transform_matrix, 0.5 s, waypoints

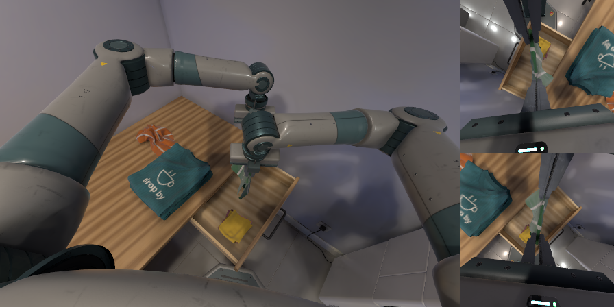R 465 5 1120, 21 2 -98, 10 -99 0, 9. L 583 15 1118, -13 -1 -99, -11 99 1, 3. Base. Head 10 52. Camera 132 14 1649, 60 11 -79, 17 -98 0
right matrix: 0.972 0.104 0.212 0.465 0.103 -0.995 0.019 0.005 0.212 0.003 -0.977 1.120; gripper: 0.009
left matrix: -0.985 -0.110 -0.132 0.583 -0.109 0.994 -0.008 0.015 0.132 0.007 -0.991 1.118; gripper: 0.003
base: 0.000 0.000 0.000
head: 0.174 0.909

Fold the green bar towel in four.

right matrix: 0.970 0.122 0.211 0.468 0.120 -0.993 0.024 0.002 0.212 0.002 -0.977 1.120; gripper: 0.005
left matrix: -0.983 -0.127 -0.132 0.585 -0.127 0.992 -0.009 0.014 0.132 0.008 -0.991 1.118; gripper: 0.000
head: 0.174 0.908
